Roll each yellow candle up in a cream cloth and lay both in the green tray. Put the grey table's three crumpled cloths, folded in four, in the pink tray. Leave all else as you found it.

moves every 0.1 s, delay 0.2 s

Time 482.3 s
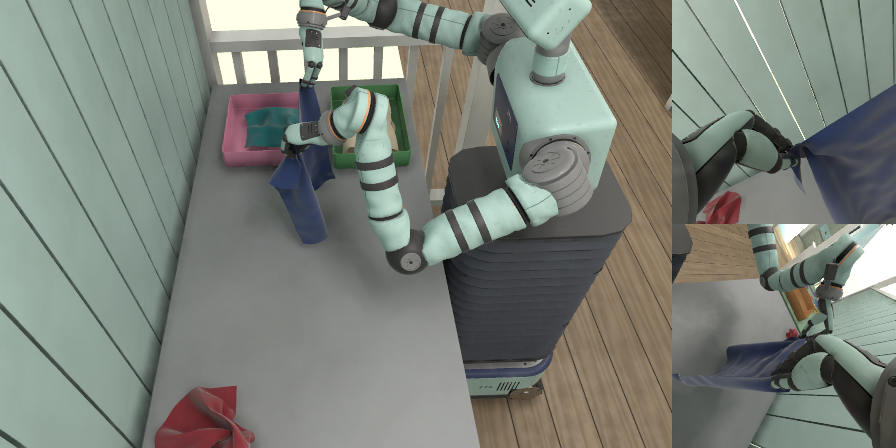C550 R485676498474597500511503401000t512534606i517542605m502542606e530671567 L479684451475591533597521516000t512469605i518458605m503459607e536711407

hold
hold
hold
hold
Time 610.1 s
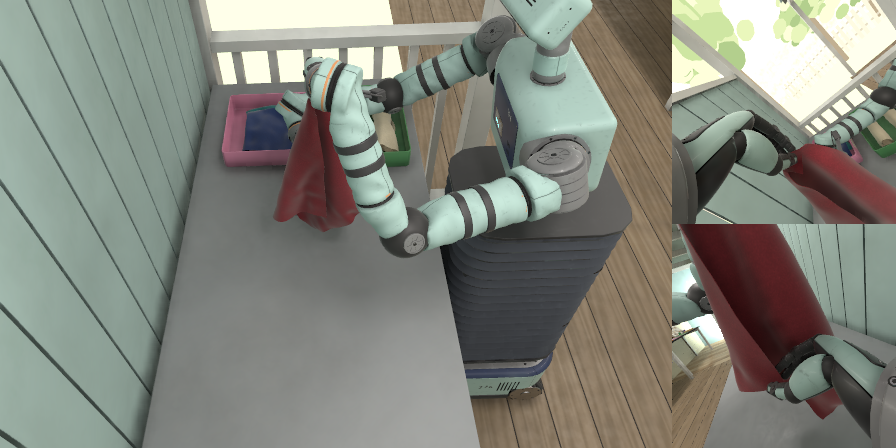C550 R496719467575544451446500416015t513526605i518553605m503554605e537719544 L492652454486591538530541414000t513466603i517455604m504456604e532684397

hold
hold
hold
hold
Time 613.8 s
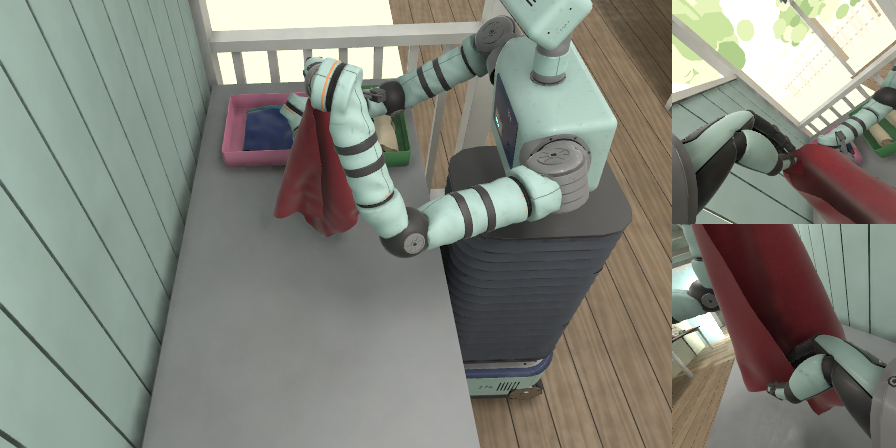C550 R498720465575544451446500416015t513526605i518553605m503554605e538721544 L492652454486591538530541414000t513466603i517455604m504456604e532684397

hold
hold
hold
Rt500501500
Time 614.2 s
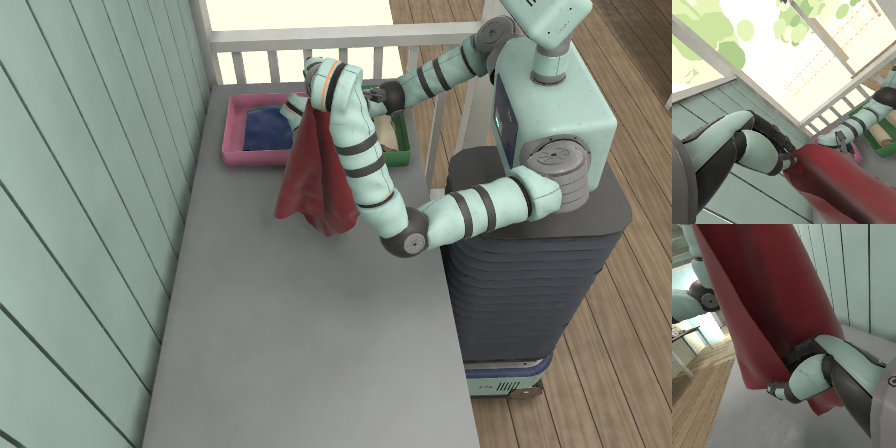C550 R498720465575544451446500416014t513526605i518553605m503554605e538721544 L492652454486591538530541414000t513466603i517455604m504456604e532684397

Rt500505500i500495500m500495500
hold
Rt500505500i500495500m500495500
Rt500505500i500494500m500495500
Rt500505500i500495500m500495500
Rt500505500i500494500m500495500
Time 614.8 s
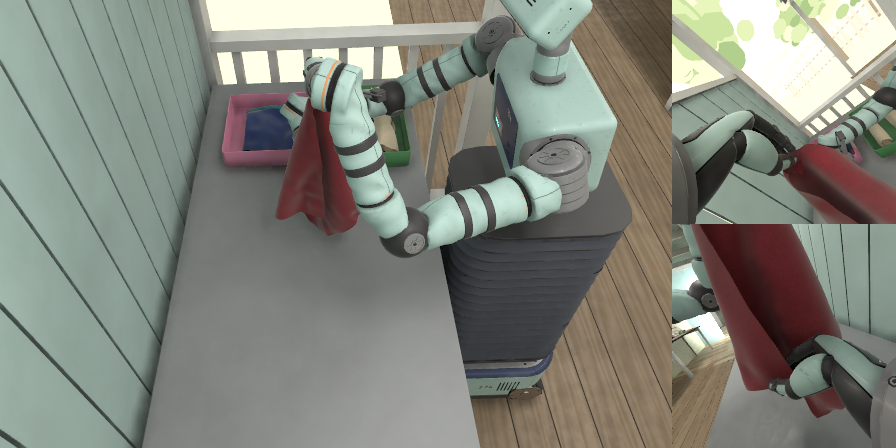C550 R498720465575544451446500416003t513532605i518547606m503548605e538721544 L492652454486591538530541414000t513466603i517455604m504456604e532684397

Rt500506500i500494499m500495500
Rt500508499i500493498m500494499
Rt500505498i500495498m500495499
Rt500511497i499492498m501495498
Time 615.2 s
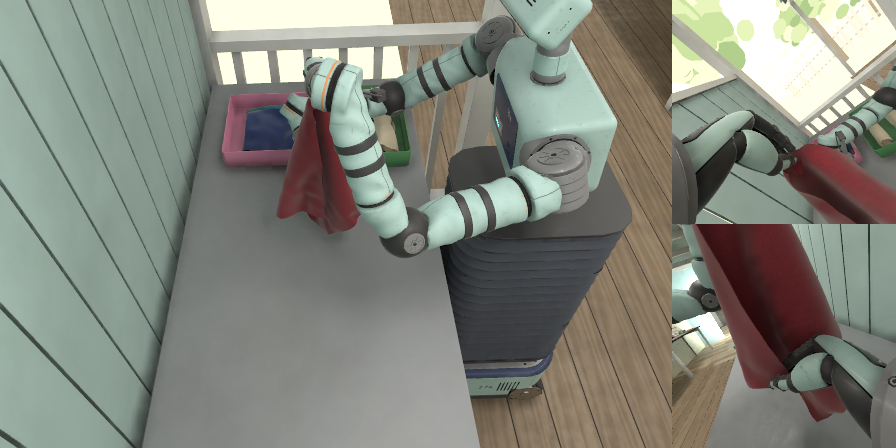C550 R498720465575544451446500416000t513533606i518545606m503544607e538721544 L492652454486591538530541414000t513466603i517455604m504456604e532684397

Rt501516495i498490496m501494497
Rt501519494i498488496m501493497
hold
hold
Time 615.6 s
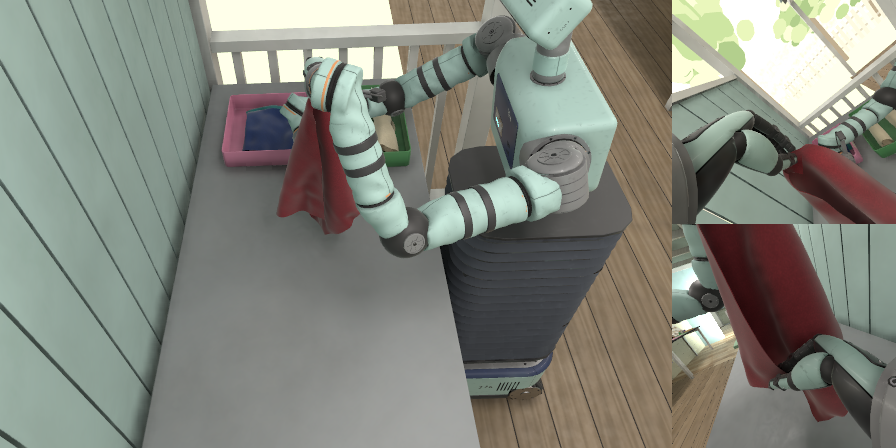C550 R498720465575544451446500416000t512533606i517543606m503543607e538721544 L492652454486591538530541414000t513466603i517455604m504456604e532684397

hold
Rm500493496
hold
hold
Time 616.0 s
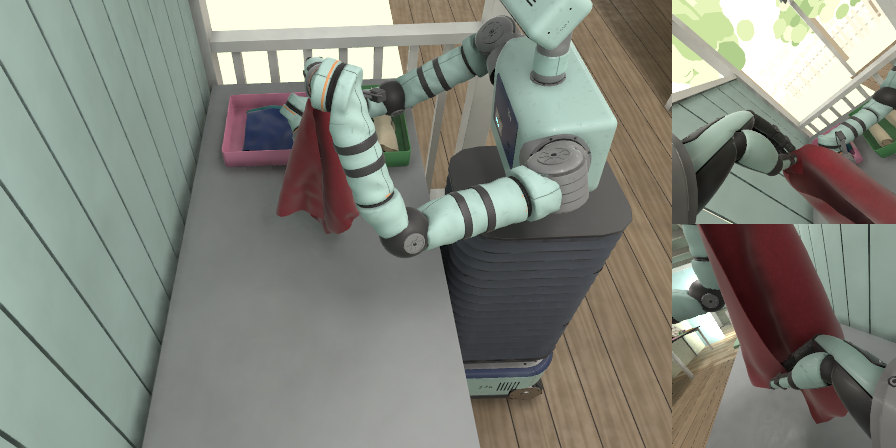C550 R498720465575544451446500416000t513533606i517544606m504543607e538721544 L492652454486591538530541414000t513466603i517455604m504456604e532684397

hold
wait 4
R501496506502502502500 L502500499501497499500
R501493512504504504500 L502501498501494499500
R502490518506507506500 L503502497501491499500
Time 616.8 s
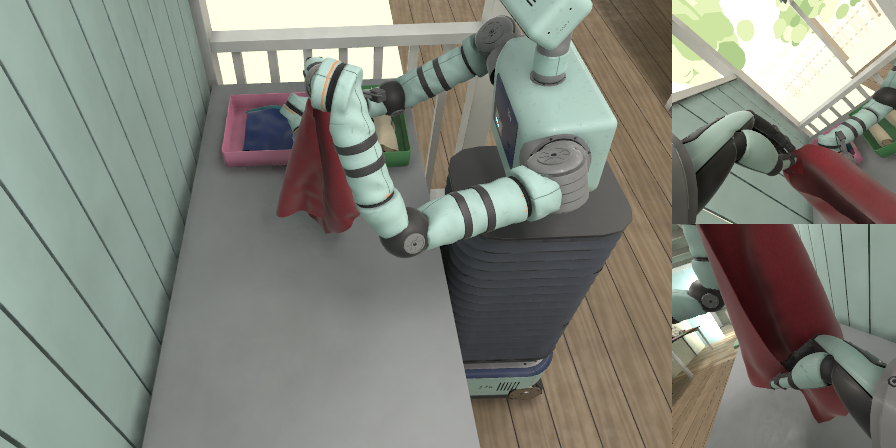C550 R498720465575544451445500416000t512533606i517544606m502543607e538721545 L492652454486591539531541414000t513466603i517455604m504456604e532685397

R502487523507509507500 L504504495502489498500
R503485523507510508500 L504504495503488498500
R503484522508510508500 L504503495503488498500e504511494
R502484522508510508500 L503503494502488497500e503509495
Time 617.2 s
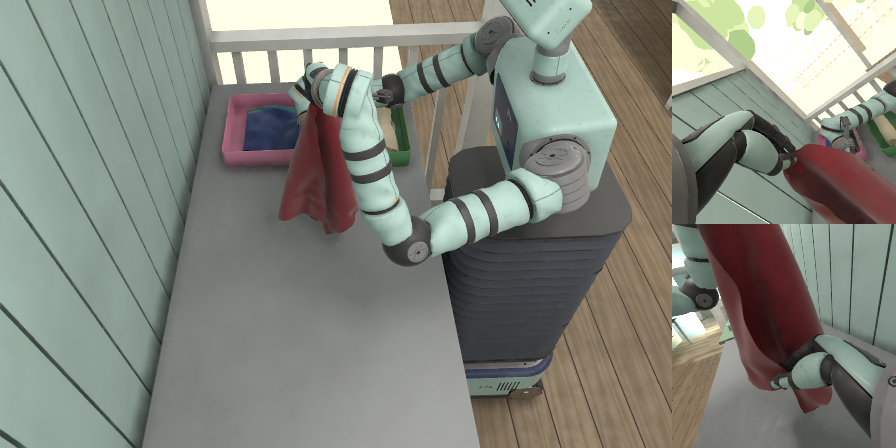C550 R498716474564556447435502424000t512533606i517544606m502543607e540721556 L492654452483590539544542421000t513466603i517455604m504456604e534689393

R501484522508510508500 L503503494502488497500
R502482522508510508500 L503503494502488498500
R502481521508510509500e501487518 L503503494502488498500
R502481519509510509500e501486516 L504504494503488498500
